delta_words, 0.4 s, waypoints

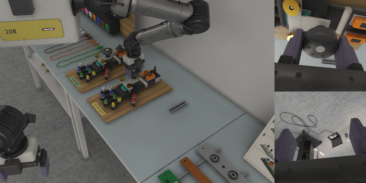R -295 622 386, 0 100 0, 99 0 12, 94. L -21 827 1073, 0 100 0, 81 0 59, 55. Base. Camera 958, 0 67 74, 100 1 0

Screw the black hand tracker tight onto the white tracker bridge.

R right 0 L down 10 tipaway 0 close 10 B500500500
